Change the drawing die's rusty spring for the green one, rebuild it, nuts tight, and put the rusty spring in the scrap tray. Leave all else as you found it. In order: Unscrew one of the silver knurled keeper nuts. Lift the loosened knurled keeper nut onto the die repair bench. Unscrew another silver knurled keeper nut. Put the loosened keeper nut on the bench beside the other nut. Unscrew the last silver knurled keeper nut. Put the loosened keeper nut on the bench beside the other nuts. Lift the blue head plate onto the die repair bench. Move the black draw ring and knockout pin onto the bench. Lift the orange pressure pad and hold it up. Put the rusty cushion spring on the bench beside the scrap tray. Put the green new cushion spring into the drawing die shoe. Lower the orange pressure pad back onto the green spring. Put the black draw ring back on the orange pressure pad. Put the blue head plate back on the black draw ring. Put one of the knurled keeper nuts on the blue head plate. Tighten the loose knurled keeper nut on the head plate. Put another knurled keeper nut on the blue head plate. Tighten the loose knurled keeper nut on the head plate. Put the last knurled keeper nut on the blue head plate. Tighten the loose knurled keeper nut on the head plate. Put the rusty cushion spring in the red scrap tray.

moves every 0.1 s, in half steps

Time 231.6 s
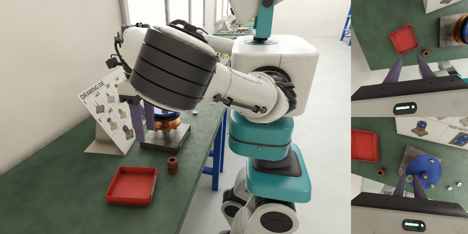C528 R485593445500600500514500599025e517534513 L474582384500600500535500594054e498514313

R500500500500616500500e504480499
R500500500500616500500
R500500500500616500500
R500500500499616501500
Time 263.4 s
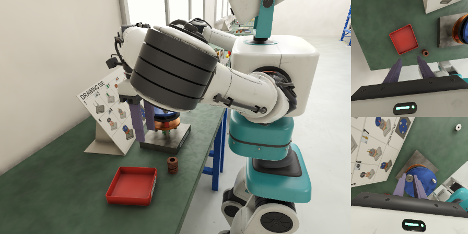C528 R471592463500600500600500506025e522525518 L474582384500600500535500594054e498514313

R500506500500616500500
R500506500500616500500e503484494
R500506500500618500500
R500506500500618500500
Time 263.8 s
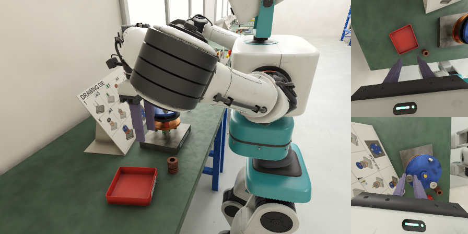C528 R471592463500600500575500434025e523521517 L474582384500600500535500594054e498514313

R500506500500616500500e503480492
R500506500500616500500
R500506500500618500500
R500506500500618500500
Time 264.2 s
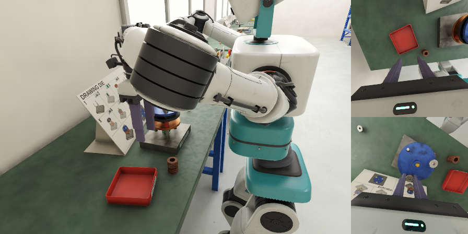C528 R471592463500600500486500401025e524517515 L474582384500600500535500594054e498514313

R500506500500616500500e505474487
R500506500500616500500
R500506500500616500500
R500506500500616500500
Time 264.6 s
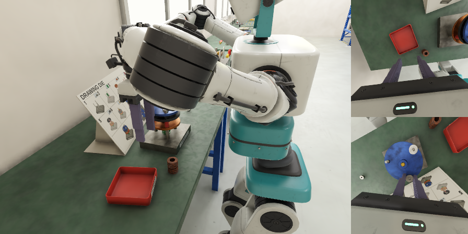C528 R471593463500600500415500447025e525511513 L474582384500600500535500594054e498514313

R500506500500618500500
R500506500500610500510
R500506500500568500508
R500506500500524500500
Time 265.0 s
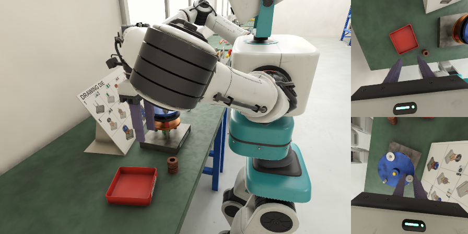C528 R471593463500600500402500517025e526507510 L474582384500600500535500594054e498514313

hold
hold
hold
R500498500500492500500
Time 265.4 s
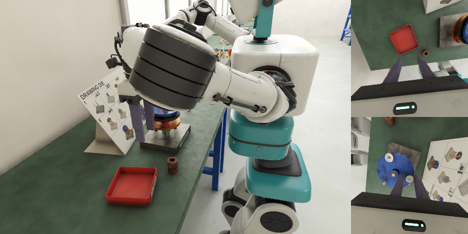C528 R471593463500600500402500519033e526507510 L474582384500600500535500594054e498514313

R500498500500452500500e499506501
R500500500500408500500
R499500501500388500500
R499500501500384500500
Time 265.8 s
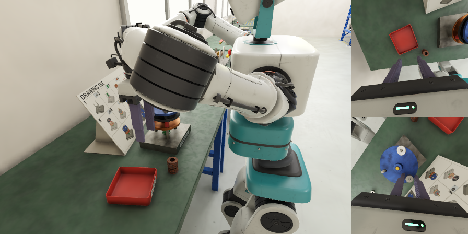C528 R471593463500600500407500462033e525511512 L474582384500600500535500594054e498514313

R500500500500384500500
R501500499500384500500
R500500500500384500500e495518510
R500500500500384500500
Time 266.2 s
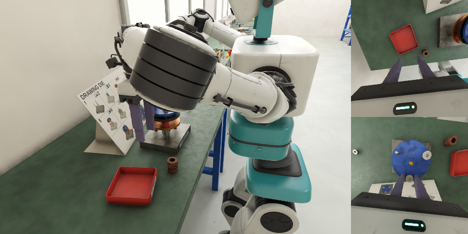C528 R471593463500600500470500405033e524516515 L474582384500600500535500594054e498514313

R500500500500384500500
R500502500500384500500
R500500500500384500500
R500500500500384500500e497516506
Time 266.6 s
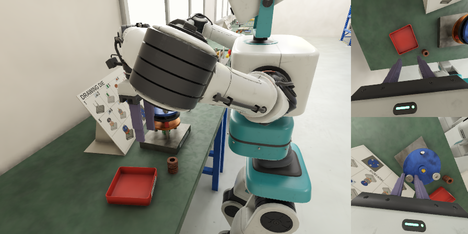C528 R471593463500600500545500411033e523521516 L474582384500600500535500594054e498514313

R500500500500386500500
R500500500499386499500
R500500500499384499500
R499500499500384500500e497512503
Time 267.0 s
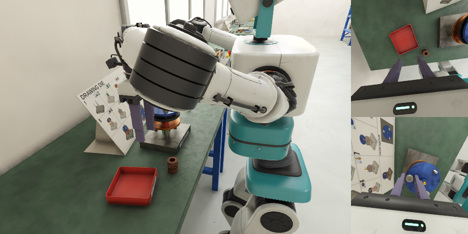C528 R471593463500600500599500488033e522525518 L474582384500600500535500594054e498514313

R500500500500384500500
R500500500500384500500
R500500500500384500500
R500500500500384500500
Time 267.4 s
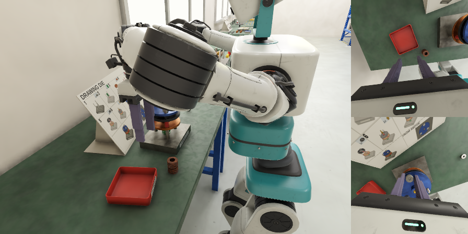C528 R471593463500600500572500569033e521528518 L474582384500600500535500594054e498514313

R500500500500384500500e497510500
R500500500500384500500
R500498500500384500500
R500500500500392500467
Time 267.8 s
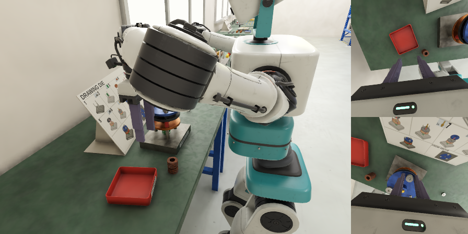C528 R471593463500600500503500600033e521531518 L474582384500600500535500594054e498514313

R500502500500432500500
R500500500501476501500
R500500500501496501500
hold
